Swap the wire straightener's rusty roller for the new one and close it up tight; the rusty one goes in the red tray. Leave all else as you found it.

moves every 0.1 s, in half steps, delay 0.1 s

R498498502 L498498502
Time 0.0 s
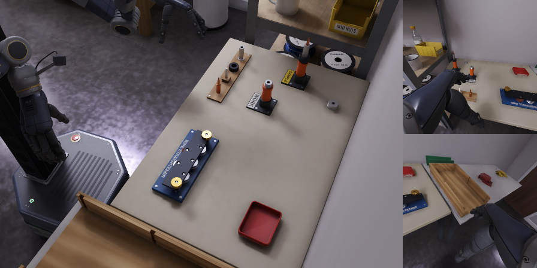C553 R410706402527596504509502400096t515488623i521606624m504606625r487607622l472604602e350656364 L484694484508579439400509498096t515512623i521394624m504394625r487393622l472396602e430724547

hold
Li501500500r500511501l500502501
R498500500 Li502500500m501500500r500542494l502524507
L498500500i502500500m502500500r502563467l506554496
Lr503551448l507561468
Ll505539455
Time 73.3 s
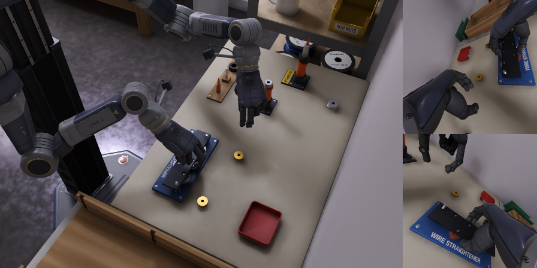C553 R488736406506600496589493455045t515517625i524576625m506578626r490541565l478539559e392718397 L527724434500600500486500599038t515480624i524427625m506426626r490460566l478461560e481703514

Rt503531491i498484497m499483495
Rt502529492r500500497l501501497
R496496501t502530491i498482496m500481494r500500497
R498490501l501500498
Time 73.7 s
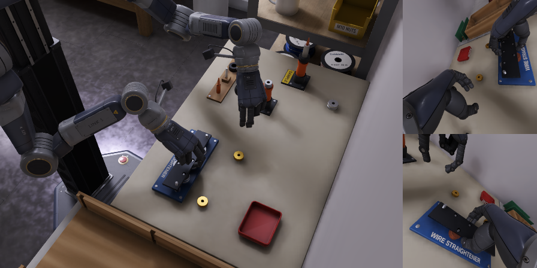C553 R488736406507600496589493455041t515520624i523575625m505577626r490541562l479540556e392718397 L527724434500600500486500599038t515480624i524427625m506426626r490460566l478461560e481703514

R498486501i499481496r500500497l500500498
R496480501
R497472503i499482496r500501497l500500498
R498470501m499485495l500501498
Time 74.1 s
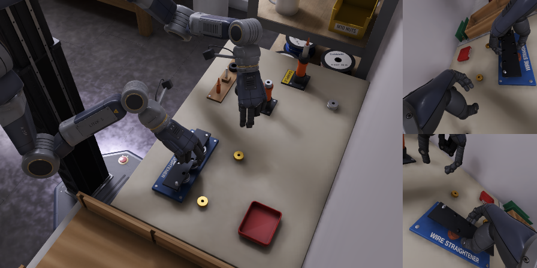C553 R488733406506600497589493455040t515519624i524574625m507574625r490541559l479540554e393717397 L527724434500600500486500599038t515480624i524427625m506426626r490460566l478461560e481703514

R498470501500500500500
R498474501r500501498l500501498
R497482499
hold
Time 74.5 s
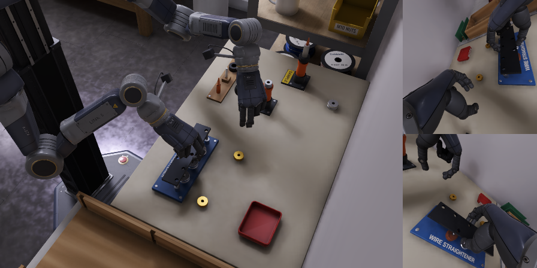C553 R488729407506600497589493455040t515519624i524574625m506574625r490542556l478541551e396717395 L527724434500600500486500599038t515480624i524427625m506426626r490460566l478461560e481703514

Rr499501499l500501499
hold
hold
hold
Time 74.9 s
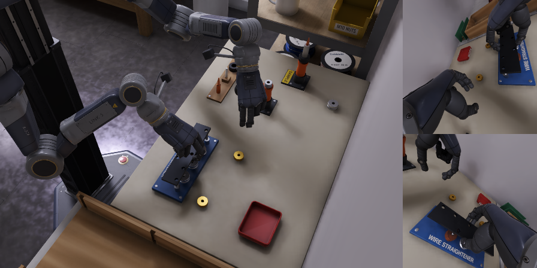C553 R488728406506600497589493455040t515519624i524574625m506574625r490543556l478542551e396717395 L527724434500600500486500599038t515480624i524427625m506426626r490460566l478461560e481703514

R498492494500496500500 L490498497497504499500
R497486488500490500500 L483498494497508497500
R495486476500480500500 L472500489495512493500
R493490466501470502500 L466500485494516490500
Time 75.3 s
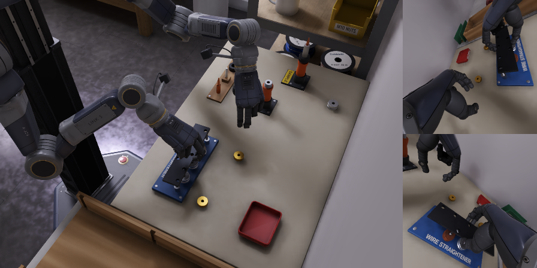C553 R488727404506600497592493462040t515519624i524574625m506574625r490543556l478542551e395717395 L525724433503600498491502600038t515480624i524427625m506426626r490460566l478461560e479705514

R495492461501466502500 L459500482493518488500
R495492459500466500500 L456500481492520486500
R495492459500464500500 L454502481492522486500
R495492461500464500500 L454502481494522485500
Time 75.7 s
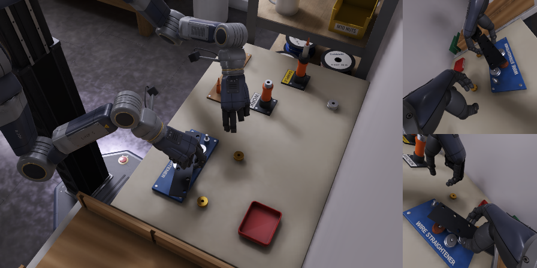C553 R487726396505600499599495484040t515519624i524574625m506574625r490543556l478542551e393717394 L517724429511599492505508600038t515480624i524427625m506426626r490460566l478461560e475708514

R497492458500464500500e502494471 L454500481494522485500
R495492459500464500500e505492468 L457500483494522485500
R495492459500466500500e508490467 L456500481494522485500
R495492461500466500500 L454502481496522484500e481508501
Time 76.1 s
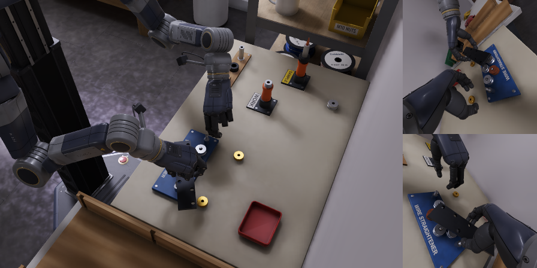C553 R486725386505600501599495515040t515519624i524574625m506574625r490543556l478542551e393715387 L507724424521596484525511596038t515480624i524427625m506426626r490460566l478461560e467712513

R495492461500464500500 L455502483496520484500
R495492461500464500500 L455502483496520484500
R495494461500464500500 L456502481497520482500
R495494461499464498500 L456504481497520482500
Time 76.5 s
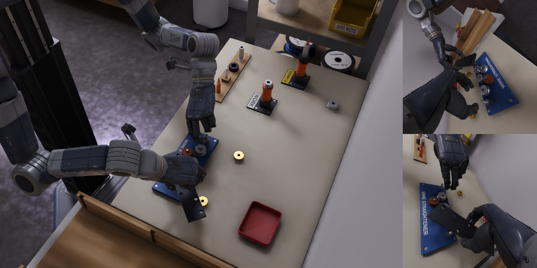C553 R486725377505600502591495541040t515519624i524574625m506574625r490543556l478542551e396712379 L498725419531592477541509591038t515480624i524427625m506426626r490460566l478461560e461714512

R495496461501464497500 L455508483498520484500
R495498461502466499500 L456510485498520484500
R496502463500466500500 L460512486500518483500
R496506467499468498500 L470514488500516485500
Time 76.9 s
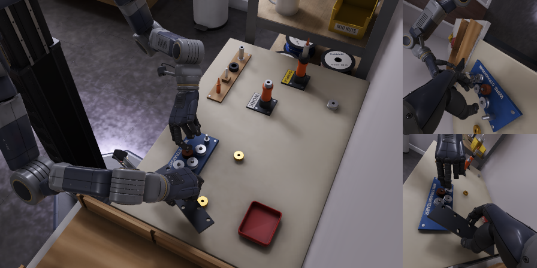C553 R485725369505600505577494564040t515519624i524574625m506574625r490543556l478542551e400707371 L489727415539588471555503584038t515480624i524427625m506426626r490460566l478461560e454716510

R498508479499476498500 L480516493499512487500
R498508490500484500500 L487514499499508492500
R497504499500490500500 L492508501
L497502503
